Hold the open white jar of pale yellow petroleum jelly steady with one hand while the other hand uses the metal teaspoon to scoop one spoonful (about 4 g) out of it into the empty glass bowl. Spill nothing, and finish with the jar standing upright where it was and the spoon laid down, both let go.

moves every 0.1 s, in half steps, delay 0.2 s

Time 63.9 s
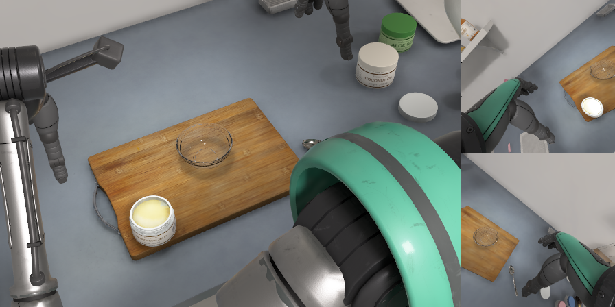C548 R529627426500600500454500589096t515488623i521606624m504606625r487607622l472604602e618590440 L438630378500600501546501411096t515512623i521394624m504394625r487393622l472396602e464634291

hold
R503506500500502500500t500506501i500494501m500494500r500494500l500496502 L501506499503498497500
R507514501500506503500t500511501i500489501m500488500r500488500l500491504 L507514496508496491500
R511528503501514504500t500511501i500488501m500488500r500488500 L511528491515494484500
R516540504503518506500t500512500i500488500m500488500r500488500 L515540490522490480500
R516550504503522506500t500512500i500489500m500488500r500488500l501495503 L517548488526488476500
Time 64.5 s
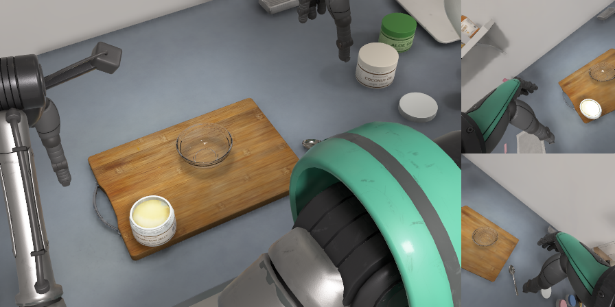C548 R530629426499600500456500590086t515496624i521596626m504598625r488598622l472598605e618591440 L439632377504600505547502412096t515512623i521394624m504394625r487393622l472396602e466636291

R517550505502522507500t500512500i500489500m500488500r500488500l501490503 L518550487526488473500
R517550505502522507500t500512500i500489500m500488500r500488500l500485503 L518550487526488473500
R518550504503522506500t500511500i500489500m500488500r500488500l500485501 L518552487525488474500
R518550504503522506500t500510500i500488500m500488500r500488500l500488500e500518500 L520552486525488474500
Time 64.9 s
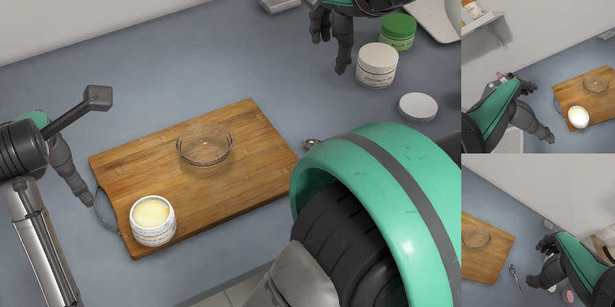C548 R533638427494600502470497595057t515511624i521582626m504583625r488583622l473588609e619596441 L443641375519595523555509417096t515512623i521394624m504394625r487393622l472396602e478651290

R518550504503522506500t500509500i500487500m500488500r500488500l500489500 L520552486525488474500
R517550505502522507500t500509500i500494500m500495500r500495500l500489500 L520552488528488474500
R518554504502522507500t500509500i500494500m500495500r500495500l500495500 L520554491528488474500
R517554505502522507500t500503499i500496499m500498499l500496500 L521556493525488474500
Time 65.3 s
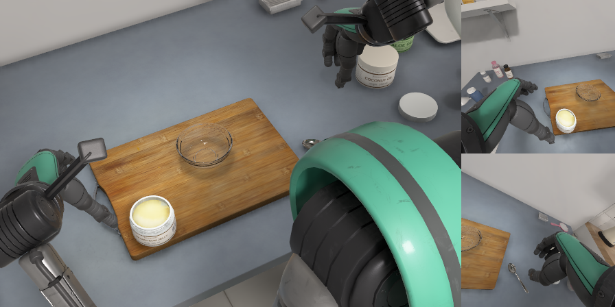C548 R536648429491599505486494599029t515523625i521567626m504568626r488568622l472571609e620600441 L447651373533585542564513424096t515512623i521394624m504394625r487393622l472396602e495662290

R518556504503522506500t501513496i500489497m500493498 L521556495525488474500e581520503
R517558505503522506500t500501500i500498500m500499500 L523560500526488473500e573508488
R517562503503522506500t501509498i500496499m500498500e494530497 L524566507526488473500e565498476
R516564504503520506500t499496502i500505501m500501501e496530496 L523562514522490477500e549492472
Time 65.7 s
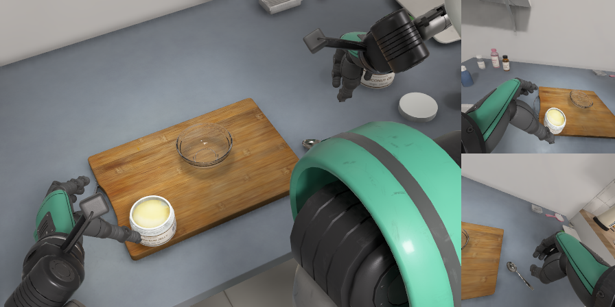C548 R540660430487599508502493600012t516534623i521559624m504562624r488564622l472566609e621607441 L451662373542568560573514433096t515512623i521394624m504394625r487393622l472396602e512669291

R514564503501518504500e496532496 L517552517517490483500e532492478
R513564504501516504500i500504501e497534494 L512534514511494489500e517494486
R510566504501514504500e497534494 L506516508
R509556503500510503500t500499500
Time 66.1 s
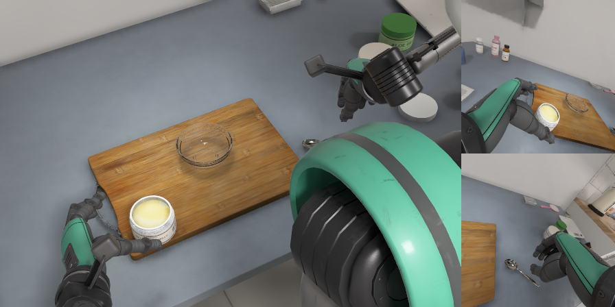C548 R542671430485598511514492599015t515532624i521562625m504563625r488564622l472566609e620613440 L455672376547553571578512439096t515512623i521394624m504394625r487393622l472396602e523668286

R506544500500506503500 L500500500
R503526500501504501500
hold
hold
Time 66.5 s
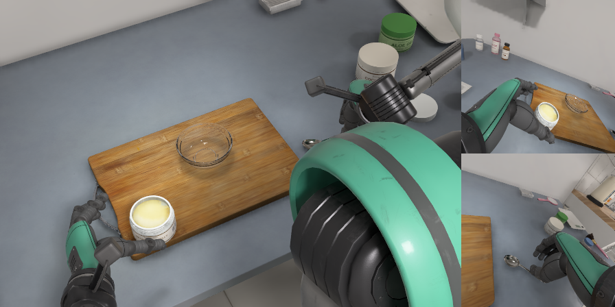C548 R544683431483598512522492597018t515530624i521563625m504563625r488564622l472566609e620619439 L456674377547550572579512440096t515512623i521394624m504394625r487393622l472396602e524668286

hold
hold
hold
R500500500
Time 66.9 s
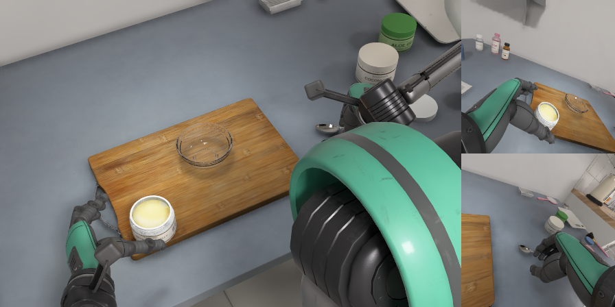C548 R544684431483598513523491597018t515530624i521563625m504563625r488564622l472566609e619620439 L456674377547550572579512440096t515512623i521394624m504394625r487393622l472396602e524668286

hold
R504500507500498500500
R513498518500492500500
R525498538500488500500
R536498552500482500500
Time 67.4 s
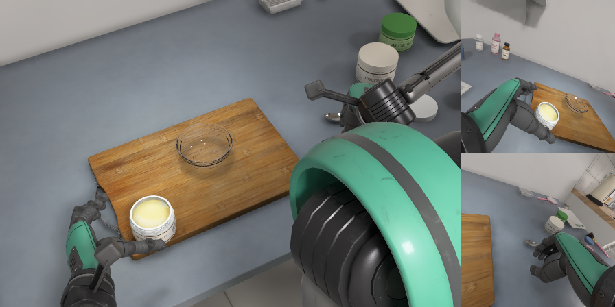C548 R544684431483598513522491597018t515530624i521563625m504563625r488564622l472566609e620620439 L456674377547550572579512440096t515512623i521394624m504394625r487393622l472396602e524668286

R542498560500480500500e583466500
R542498563499478501500e585464493
R535498556499480501500
R529498542500484500500
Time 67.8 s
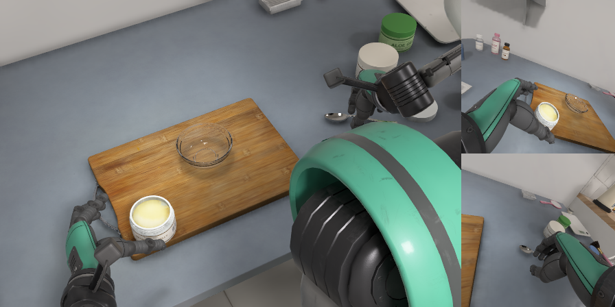C548 R550684441482598511511491599018t515530624i521563625m504563625r488564622l472566609e633615439 L456674377547550572579512440096t515512623i521394624m504394625r487393622l472396602e524668286

R517498525
R509498511
R500500503500500500500
R500500500
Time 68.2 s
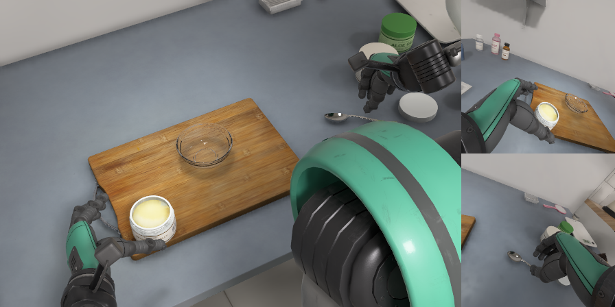C548 R556684450481598508500492600018t515530624i521563625m504563625r488564622l472566609e645611437 L456674377547550572579512440096t515512623i521394624m504394625r487393622l472396602e524667286

hold
R500502500 Lt500497501i500503501m500503500r500503500l500502501
R496512499500502500500 L503504506t500496501i500505501m500505500r500505500l500503502e498498493
R491522494500504500500 L506512511t500495501m500505500r500505500e497496489
R489530495500504500500 L510520518t500495501i500504500m500505500r500505500e494492483
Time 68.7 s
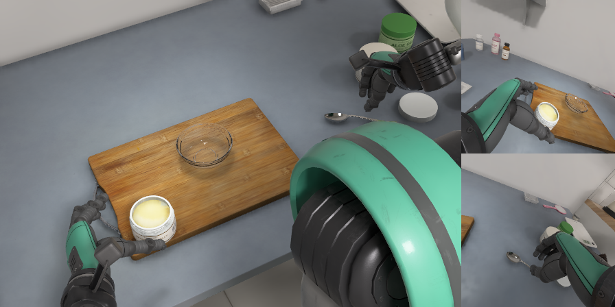C548 R556684450481598508500492600018t515530624i521563625m504563625r488564622l472566609e645611437 L456674377547550572579512440096t515512623i521395624m504394625r487394622l472396603e524667286

R490530496500504500500 L513524524t500495501i500503500m500501500l500503502e491490480
R494526497 L516528527t500487502i500507501m500503500e490490482
R499520499 L517528528t500498500i500502500m500501500e494494492
R500516500 L515528528501498501500t500494501i500504501m500503500e493494493
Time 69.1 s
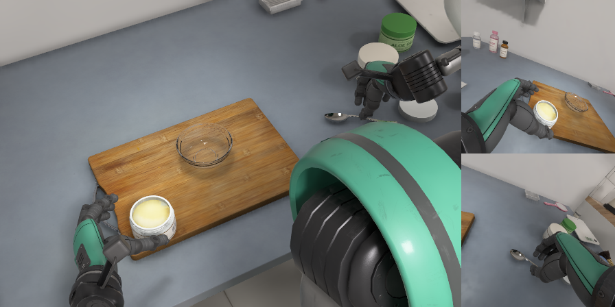C548 R554689449481598509503492600018t515530624i521563625m504563625r488564622l472566609e641614438 L458677380548550572579512440089t515505625i521402625m504400625r488401622l472399604e522666283

R500514500 L516526527t500506498i500497499m500501500e489494492
R500512500 L513522521t500505499m500499500e491498494
R500508500 L509516514m500499500
L504508507
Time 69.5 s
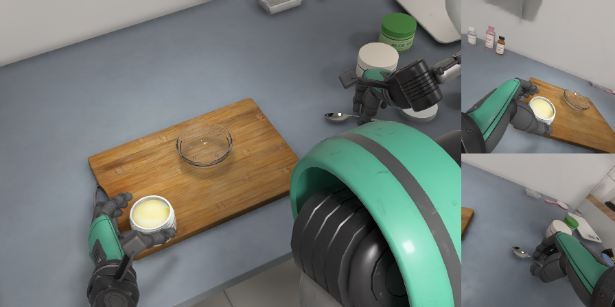C548 R554693449481598509503492600018t515530624i521563625m504563625r488564622l472566609e640616438 L461683386547550573579513440080t515499626i521405626m504403625r488401622l472401605e520665281

hold
L500498500
hold
R500500500
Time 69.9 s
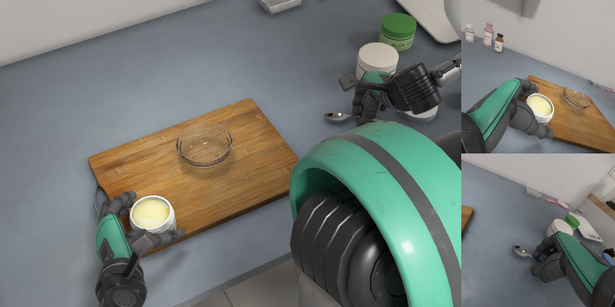C548 R554694449481598509503492600018t515530624i521563625m504563625r488564622l472566609e640617438 L462685388547550573579513441088t515505625i521402625m504402625r488401622l472401605e520665281

hold
hold
R500502500
R500504500
R500504500
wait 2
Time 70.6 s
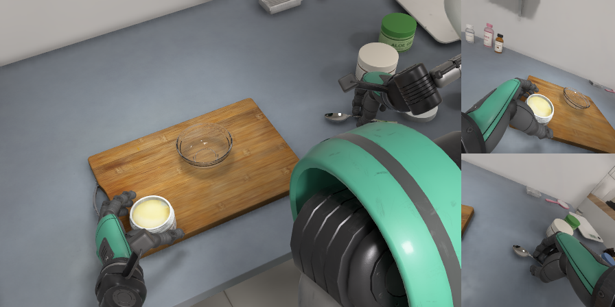C548 R554695449481598509503492600018t515530624i521563625m504563625r488564622l472566609e639617438 L462685388547550573580513441088t515505625i521402625m504402625r488401622l472401605e520665281

R501500499
R501502499
R500506500
hold
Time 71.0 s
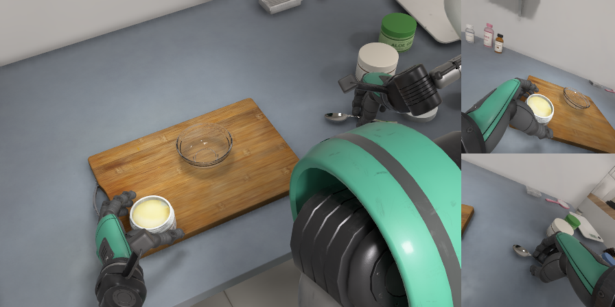C548 R554695449481598509503492600018t515530624i521563625m504563625r488564622l472566609e639617438 L462685388547550573580513441088t515505625i521402625m504402625r488401622l472401605e520665281

hold
hold
hold
Rt501500500
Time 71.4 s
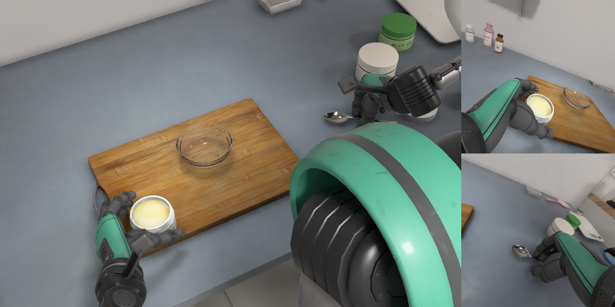C548 R554695449481598509503492600018t515530624i521563625m504563625r488564622l472566609e639617438 L462685388547550573579513441088t515505625i521402625m504402625r488401622l472401605e520665281

hold
hold
R500502500
R500506500
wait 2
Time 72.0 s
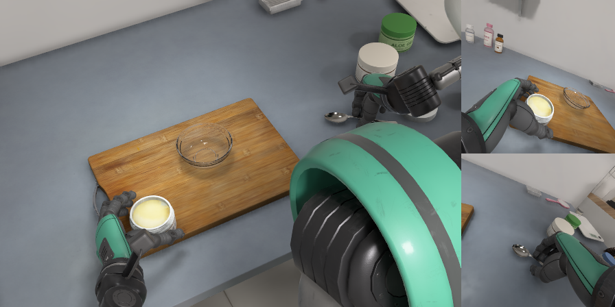C548 R554695449481598509503492600018t515530624i521563625m504563625r488564622l472566609e639617438 L462685388547550573580513441088t515505625i521402625m504402625r488401622l472401605e520665281

Rt501499501
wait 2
R501504504t500502500i500497500m500497500r500496500l500496500 Lt500497500i500505500m500503500r500503500
R504500507t500505500i500495500m500495500r500495500l500494500 Lt500491500i500511500m500509500r500509500l501505502
Ri500495500m500495500r500494500l500494500 Lt500489500i500514500m500512500r500512500l501508503
Rt500505500i500495500m500495500r500494500l501494500 Lt500489500i500507500m500512500r500512500
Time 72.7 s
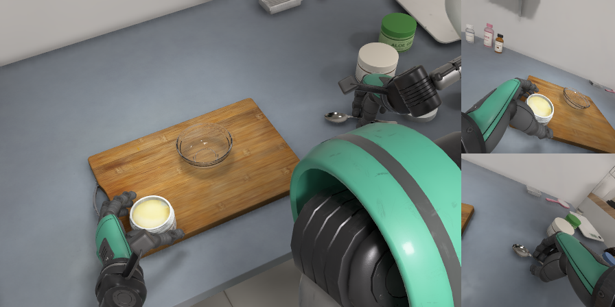C548 R554695449481598508503492600017t515531625i521563625m504562625r488563622l472565610e639617438 L462685388547550573580513441086t515504625i521403625m504402625r488402622l472401605e520665281

Rt500505500i500495500m500495500r500494500l501494500 Lt500497500i500501501m500505500r500505500l500508502
Rt500505500i500495500m500495500r500494500l500494500 Lt500501500i500502500m500499500r500505500l500508501
Rt500500499i500496500m500495500r500495500 Lt500496500i500505500m500501500r500504500l500507501
Rt500505498i500498499m500500499l500497500 Lt500491500i500506500m500502500
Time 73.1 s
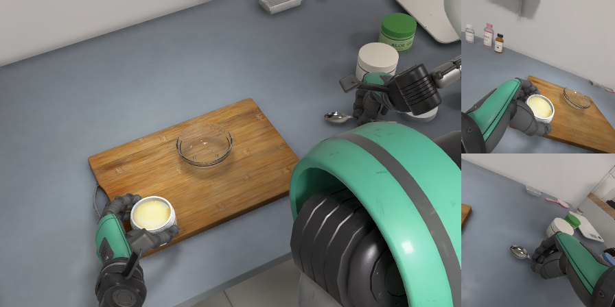C548 R555695450481598509503492600004t515537625i521556626m504556625r487556622l473557610e640617438 L462685388547550573580513441067t515495625i521413625m504414625r488415622l473410608e520665281

Rt501510497i500496498m500500499 Lt500490500r500501500
Rt501511497 Lt500490500m500502500l500501500
Ri499495498m500499499r500498499 Li500505500l500501500
Rt500509497i499494498m500498499 Lt500491500
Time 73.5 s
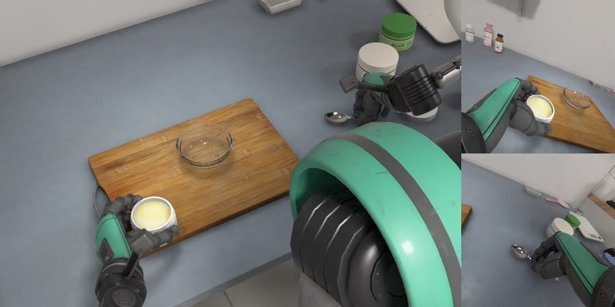C548 R554695450481598509503492600003t515537624i521555626m504555625r487551622l472552610e640617438 L462685388547550573579513441065t515495625i521415625m504414625r488417622l473417609e520665281

hold
hold
hold
R500496500
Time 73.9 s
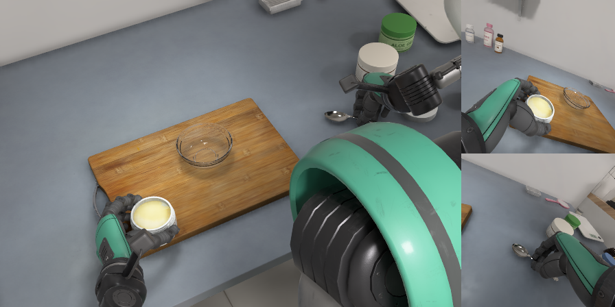C548 R554695450481598509503492600002t516538624i521556626m504554625r487551622l472552610e640617438 L462685388547550573580513441065t515494625i521415625m504414625r488417622l473418609e520665281

R499490501
R499480501e500486503
R500472500
R500460500
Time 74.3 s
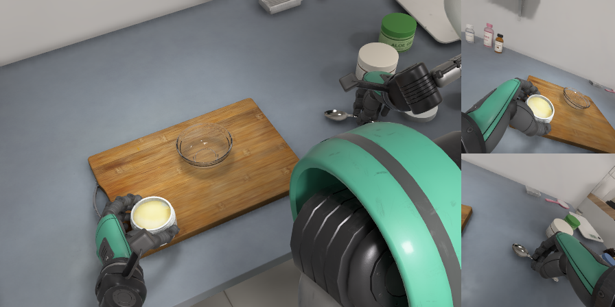C548 R554694450481598509503492600002t516539624i521556626m504554625r487551622l472552610e640617438 L462685388547550573580513441065t515494625i521415625m504414625r488417622l473418609e520665281

R500452500
R500454500t499508498i500493498
R501466499
R500482500
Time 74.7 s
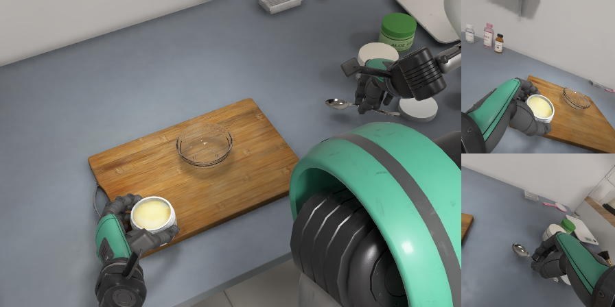C548 R554686450481598509503492600002t516538624i521556626m504554625r487551622l472552610e642614438 L462685388547550573579513441065t515494625i521415625m504414625r488417622l473418609e520665281

hold
hold
hold
R489488492503494497500
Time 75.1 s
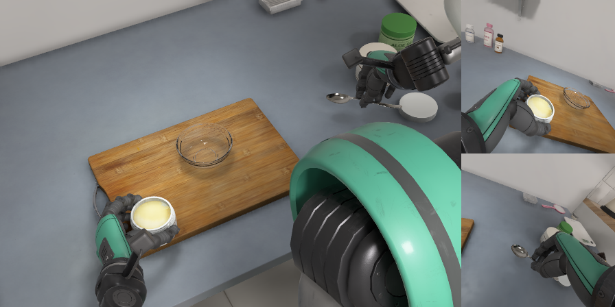C548 R554683450481598509503492600002t515538625i521555626m504554625r487551622l472552610e643612438 L462685388547550573580513441065t515494625i521415625m504414626r488417622l473418609e520665281

R471476483508486494500e472486509
R453460474513476490500t499509496m500499500e452478512
R442454468515470487500e441476512
R434454464518466484500e438476512
R434458464518466484500e434478508
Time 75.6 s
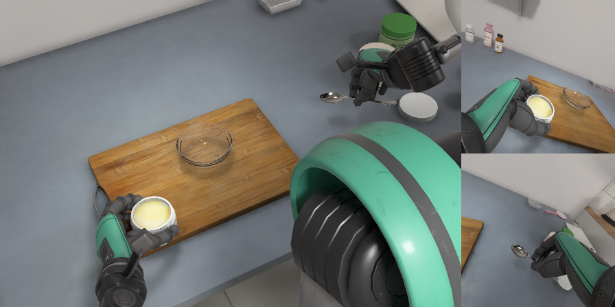C548 R550679447484598512494487599002t515538625i521555626m504554625r487551622l472552610e638610440 L462685388547550573580513441065t515494625i521415625m504414626r488417622l473418609e520665281

R437464467517466486500e435478504
R439470468517466486500e438478501
R437476470517466486500e438480498
R436478468517466486500e436480494
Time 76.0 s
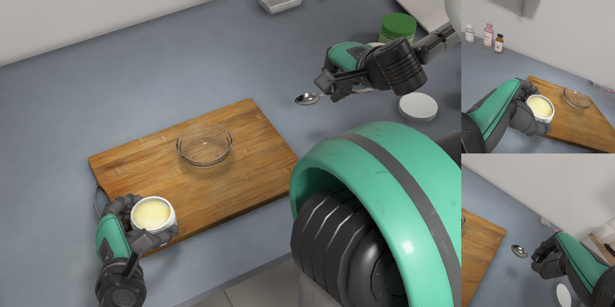C548 R537670441491597521469477592002t515538624i521555626m504554625r487551622l472552610e625605441 L462685388547550573580513441065t515494625i521415625m504414626r488417622l473418609e520665281

R436480468517466486500
R437482467518466484500
R437484467520466486500
R434484467518466487500e440480484
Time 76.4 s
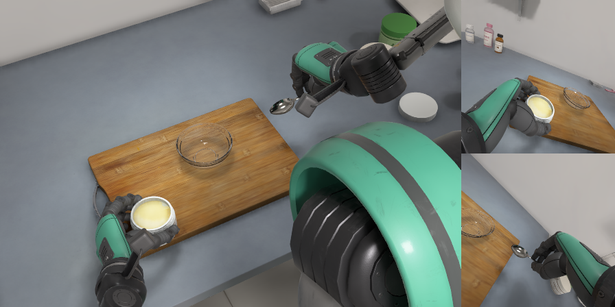C548 R524666435495595531446471579002t515538624i521555626m504554625r487551622l472552610e612601440 L462685388547550573580513441065t515494625i521415625m504414626r488417622l473418609e520665281

R434484467517466486500e445476482
R434486464517466486500e445478480
R433486463517466486500e449482478
R433488463517466486500e449482475
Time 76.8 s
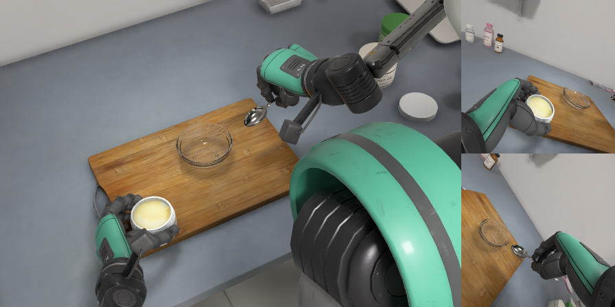C548 R511663429496591542426469560002t515538624i521555626m504554625r487551622l472552610e600597437 L462685388547550573580513441065t515494625i521415625m504414626r488417622l473418609e520665281

R432488461517466486500e450482474
R433492460517466486500e451484472
R433490457518466487500e454496472
R433490457518466487500e457520475
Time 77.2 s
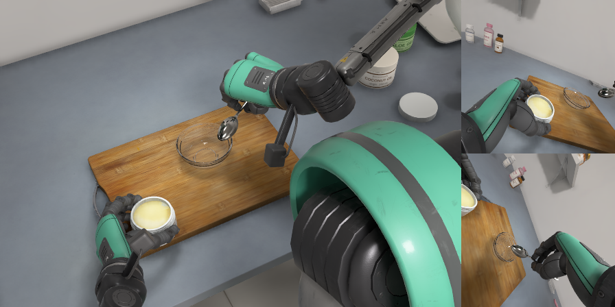C548 R498660421494586551411472537002t515538624i521555626m504554625r487551622l472552610e589593432 L462685388547550573580513441065t515494625i521415625m504414626r488417622l473418609e520665281

R433494454517466486500t500508498i499493497e464536479
R434500456517466486500e467548479
R433500457517466486500e466548475
R434506456517466486500e464550471
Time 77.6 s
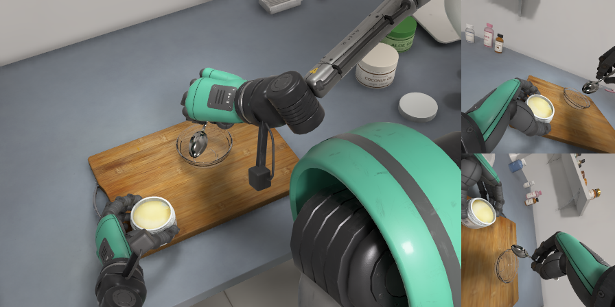C548 R484659413490580560403479511002t515538624i521555626m504554625r487551622l472552610e580596427 L462685388547550573580513441065t515494625i521415625m504414626r488417622l473418609e520665281

R436512454517466486500e466552467
R440518456517466486500e468552464
R453520463514472488500e475546468
R467518474510478493500e484538476
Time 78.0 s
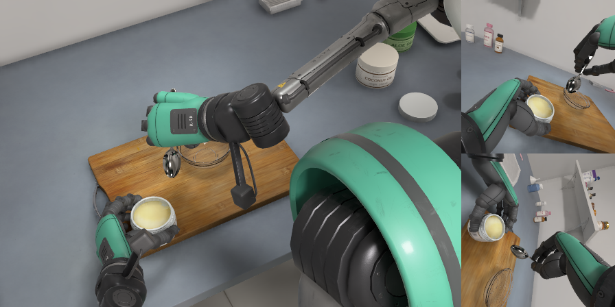C548 R470659404483573566402490486002t515537624i521554625m504555625r487550622l472552610e572605421 L462685388547550573580513441065t515494625i521415625m504414626r488417622l473418609e520665281

R483510486506488497500e493524487
hold
R500500500
hold
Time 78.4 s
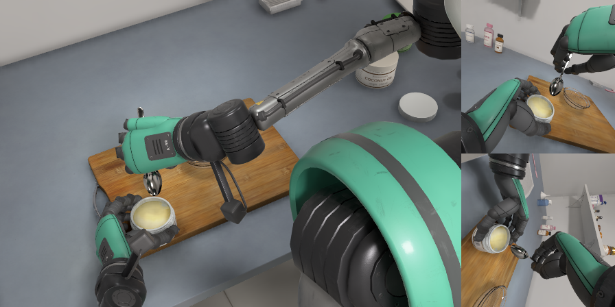C548 R462662398477569568405497470002t515537624i521554625m504555625r487550622l472552610e569613415 L462685388547550573580513441065t515494625i521415625m504414626r488417622l473418609e520665281

hold
R501506496504500504500
R501514490509500511500e500528494
R503526483512502517500e504550490
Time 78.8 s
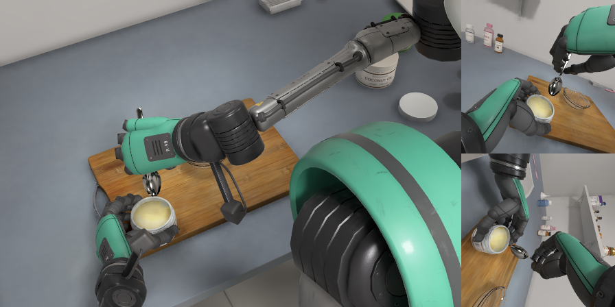C548 R462662398476569568405497470002t515537624i521554625m504555625r487550622l472552610e569613415 L462685388547550573580513441065t515494625i521415625m504414626r488417622l473418609e520665281

R504532482513502518500e507562484
R503534483510500513500e508560483
R501532487504500507500e508554483
R501532493e510550484
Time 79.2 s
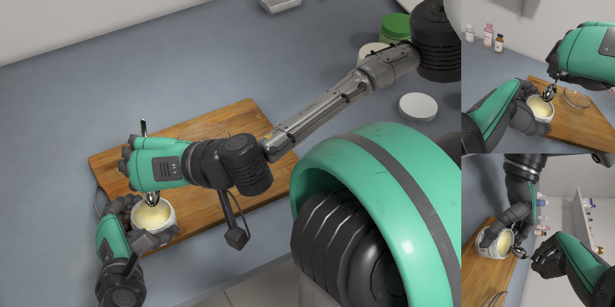C548 R462667395470561574405489471002t515537624i521554625m504555625r487550622l472552610e569621414 L462685388547550573579513441065t515494625i521415625m504414626r488417622l473418609e520665281

R501530496e511546483
R501530496e510538484
R501526496497500500500e508530486
R501522496490500499500e513532490
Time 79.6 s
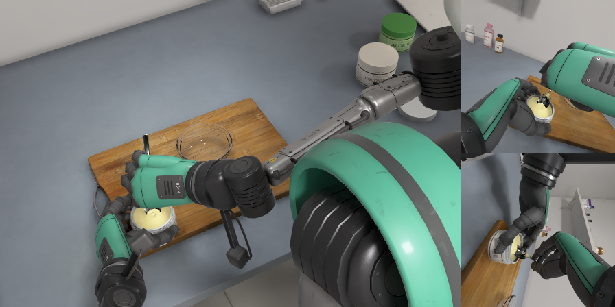C548 R462673394469560574405488471002t515537624i521554625m504555625r487550621l472552610e571632410 L462685388547550573579513441065t515494625i521415625m504414626r488417622l473418609e520665281

R501518499482500499500e517536491
R501512501475500498500e521534495
R500504506470500499500t501509497i500495498e518522501
R499500507467500499500
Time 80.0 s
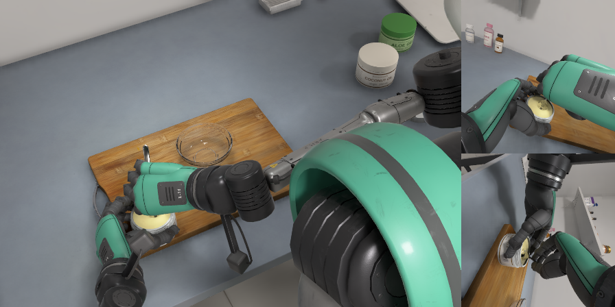C548 R462678393470566569405486472002t514538624i521554625m504555625r487550621l472552610e574638408 L462685388547550573580513441065t515494625i521415625m504414626r488417622l473418609e520665281

R500500508466500498500
R500500508466500498500
R499498510467500499500e509488520
R500498511467500499500e506476525
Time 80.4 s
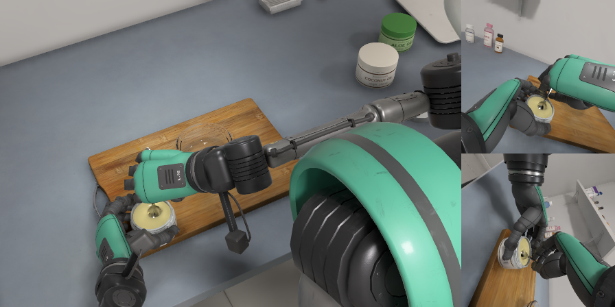C548 R462679394471580552405481476002t515538624i521554625m504555626r487550621l472552610e577641409 L462685388547550573580513441065t515494625i521415625m504414626r488417622l473418609e520665281

R500498511466500498500t502508498e505470530
R500500508466500498500t501506499i499496499e505472527
R499498510466500498500
R499490510470500499500t501506498e505476521
